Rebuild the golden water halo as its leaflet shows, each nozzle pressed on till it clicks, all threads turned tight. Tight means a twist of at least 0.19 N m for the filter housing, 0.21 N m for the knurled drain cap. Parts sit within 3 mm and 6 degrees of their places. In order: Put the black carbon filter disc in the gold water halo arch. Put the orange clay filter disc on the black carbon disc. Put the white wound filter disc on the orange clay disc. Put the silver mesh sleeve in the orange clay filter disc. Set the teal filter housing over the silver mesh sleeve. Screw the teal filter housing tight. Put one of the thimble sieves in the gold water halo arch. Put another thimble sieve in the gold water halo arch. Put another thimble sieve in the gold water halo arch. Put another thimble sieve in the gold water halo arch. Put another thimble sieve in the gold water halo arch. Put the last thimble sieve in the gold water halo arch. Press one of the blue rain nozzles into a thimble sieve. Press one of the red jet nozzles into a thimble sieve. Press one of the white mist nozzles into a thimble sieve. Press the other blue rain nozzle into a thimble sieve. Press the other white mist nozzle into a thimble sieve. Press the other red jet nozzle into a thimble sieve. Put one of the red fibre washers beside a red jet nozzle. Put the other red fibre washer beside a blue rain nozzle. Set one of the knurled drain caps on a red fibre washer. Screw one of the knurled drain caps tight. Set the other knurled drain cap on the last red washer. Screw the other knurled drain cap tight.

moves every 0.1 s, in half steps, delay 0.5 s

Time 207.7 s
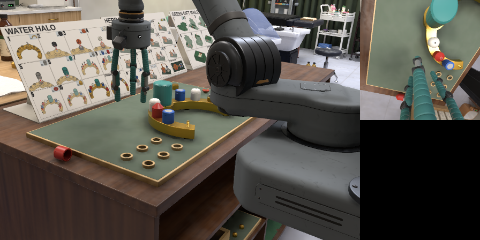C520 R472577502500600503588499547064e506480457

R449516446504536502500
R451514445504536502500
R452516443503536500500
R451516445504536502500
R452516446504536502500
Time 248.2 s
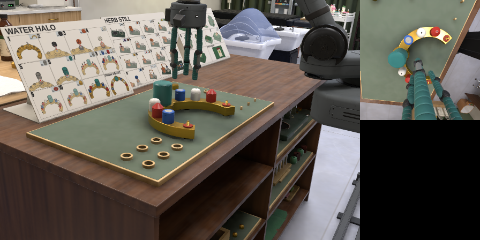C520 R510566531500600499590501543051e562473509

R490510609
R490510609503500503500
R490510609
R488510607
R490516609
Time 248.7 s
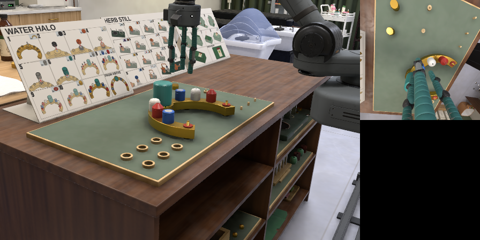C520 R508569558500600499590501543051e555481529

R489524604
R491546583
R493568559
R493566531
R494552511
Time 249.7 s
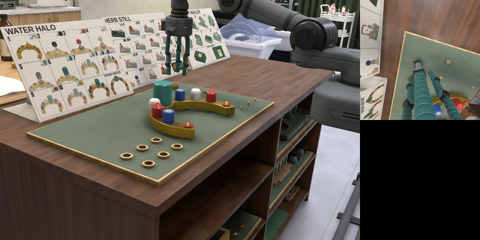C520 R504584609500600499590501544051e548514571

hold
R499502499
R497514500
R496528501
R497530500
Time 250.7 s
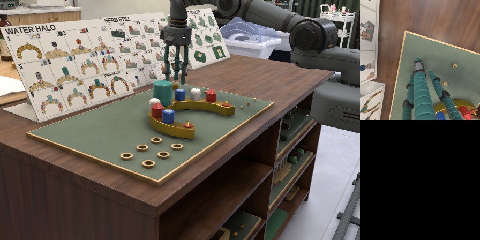C520 R502593610499600500590501543051e547516571

hold
R500502500
R500502500
hold
hold
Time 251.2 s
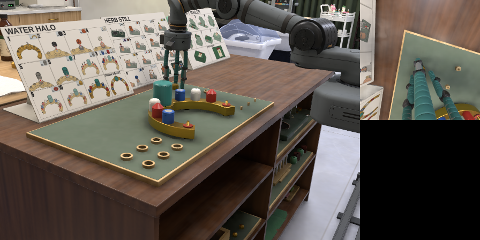C520 R502596610499600500590501544051e547518571

hold
hold
hold
hold
R500480500
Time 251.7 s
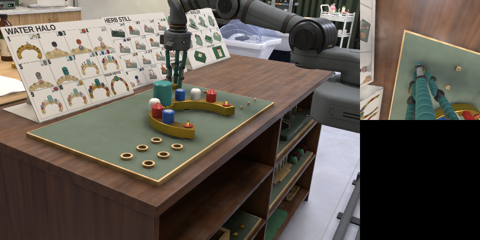C520 R502596610499600500590501544027e547518571

R502462496
R516458474500490500500e508444465
R534464446500478500500e513416435
R545466422501470499500
R552470412500466497500
R556474411499464496500
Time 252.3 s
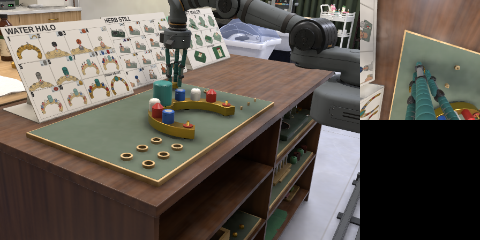C520 R502594610499600500590501544026e547517571

R556474411499462496500
R554474408499462496500
R555474407499464496500
R555474410499464496500
R555474410497464497500
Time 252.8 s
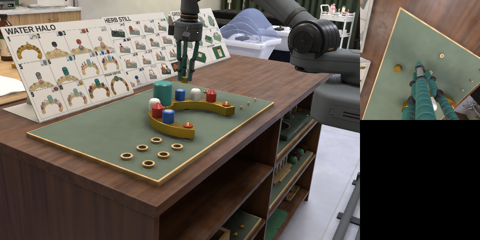C520 R512585593497600500577502564026e553496554

R555474410497464497500
R553474411499462496500
R553474411499462496500
R553478414499464496500
R543506432497472497500
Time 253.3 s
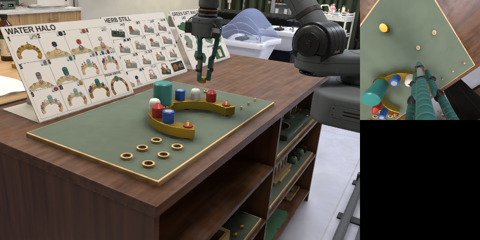C520 R527577568498600500551501586026e564478532

R528538454497482497500
R512548478499490499500
R503540494
R501524499
R500514500500500500500
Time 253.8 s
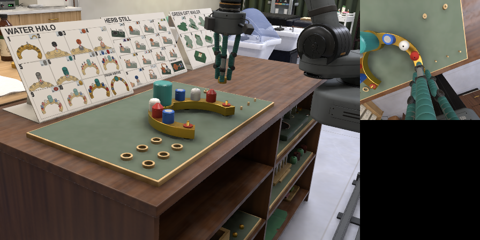C520 R542571545499600500519501598026e578467511

R500510500
R499508499
R500504500
hold
hold
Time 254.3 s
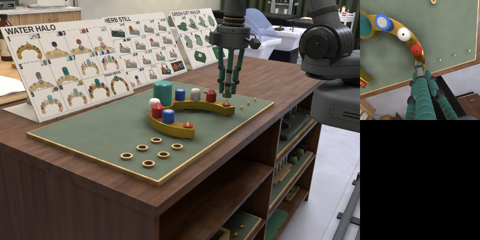C520 R544581540500600499513501599026e577468511

R501506499
R503514500
R501516501e493512504
R500512500
R500506500501500499500
hold
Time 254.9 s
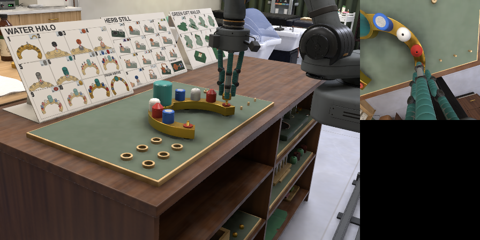C520 R544583540500600499513501599026e576468511

hold
R500504500500542500500
R500504500500584500500
R500502500499598499500
R500502500499600499500
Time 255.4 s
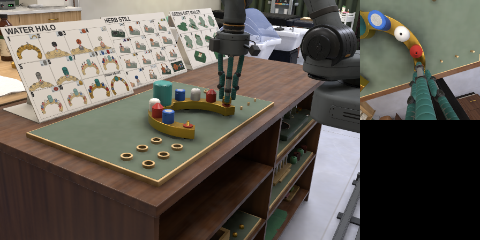C520 R545586540500600499513501599026e575470512

R500502500500600500500
R500502500500600500500
R500502500500600500500
R500502500501598499500
R500502500500598500500
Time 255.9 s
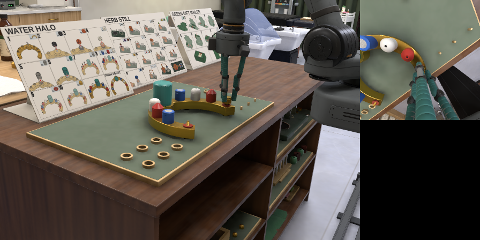C520 R545586540500600499559501581026e575470512

R500502500500598500500
R500502500500600500500
R500502500500600500500
R500502500499598499500
R500502500499598499500e500510497
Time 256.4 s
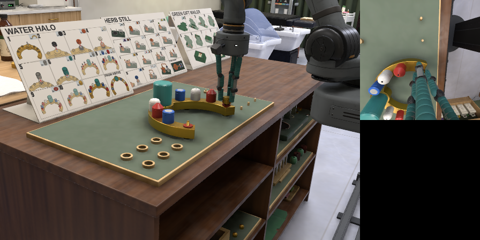C520 R545586540500600499600500499026e575471511

R500502500501600499500
R500502500501598499500
R500502500500598500500
R500502500500600500500
R500502500500600497500
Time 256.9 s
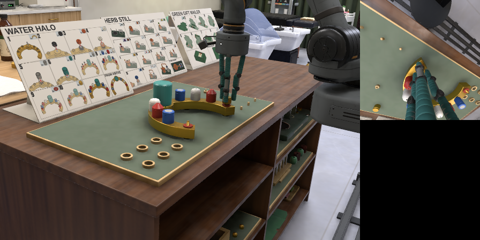C520 R545586540500600499558499419026e575472510

R500502500499592499500
R500502500500556500500
hold
R500502500500502500500
hold
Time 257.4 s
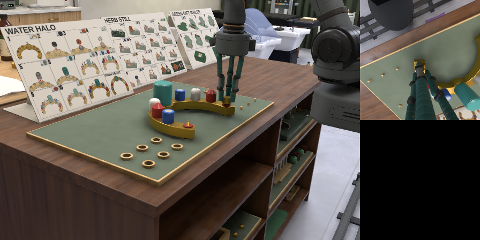C520 R545586540500600499468499405026e576473509

R500502500500500500510
hold
hold
hold
R500500500500492500500
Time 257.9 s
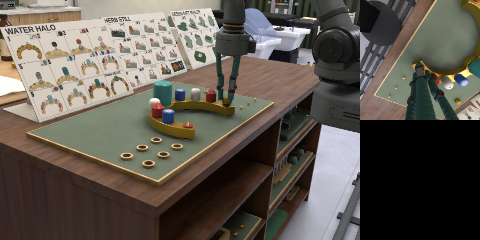C520 R545586540500600499431499428026e576473509

R500500500500454500500
R499500501500412500500
R499500501500394500500
R500500500500392500500e502502496
R501500499500392500500
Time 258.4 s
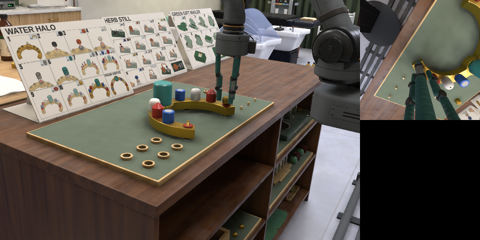C520 R545586540500600499431499428036e576473509

R501500499499392501500
R499500501499390501500
R499500501500390500500
R501500499500392500500
R501500499499392501500
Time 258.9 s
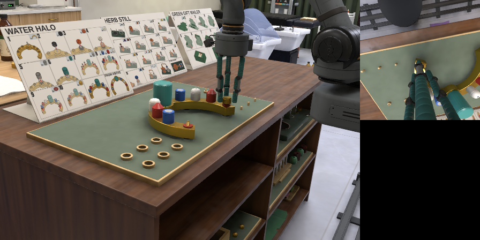C520 R544586540501600499509499400036e575473509

R499500501499392501500
R499500501500392500500
R500500500500392500500
R501500499499390501500
R500500500499390501500
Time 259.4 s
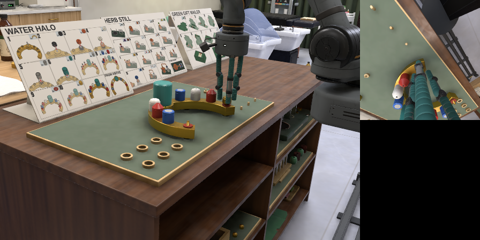C520 R545586540501600499590499457036e575472510

R500500500500392500500
R500500500500392500500e500500500
R500500500499392501500
R500500500499392501500
R500500500500392500500
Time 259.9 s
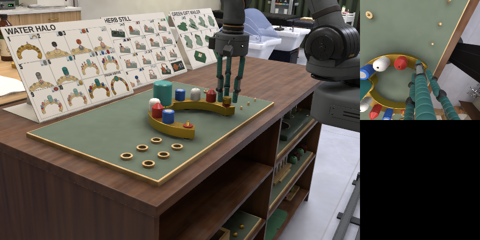C520 R545586540500600499588500548036e574471511

R500500500500392500500
R500500500500392500500
R500500500500390500500
R500502500500390500500
R499500501500392500500
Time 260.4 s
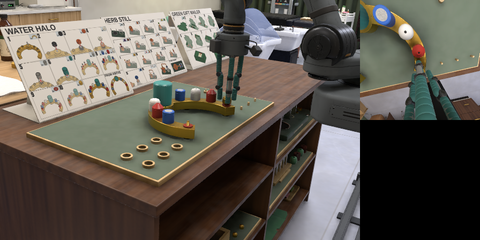C520 R545586540500600499494501600036e574470512

R500500500500392500500e500500503
R500500500499392501500
R501500499499400501500
R500500500500438500500
R499500501500478500500
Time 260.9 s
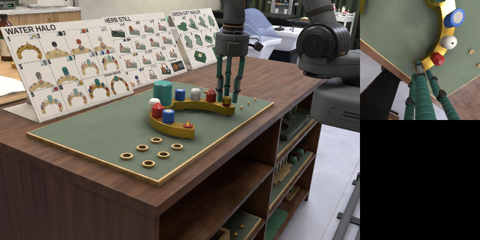C520 R545586540500600499411501545036e574468514

hold
R500500500500500500484
hold
hold
hold
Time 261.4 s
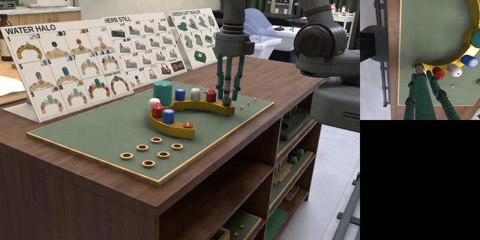C520 R545586540500600499405500468036e574468516

hold
hold
R499500499500508500493
R499500499500548500504
R499500499500588500500
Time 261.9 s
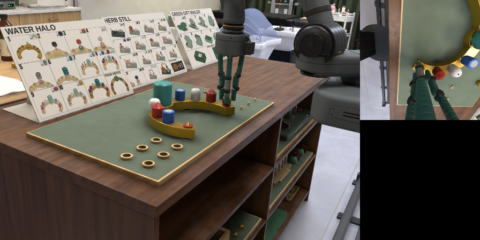C520 R545586540501600499406500467027e574468516

R500500500500606500500
R500500500500610500500
R500500500500610500500
R500500500499608499500
R500500500499608499500
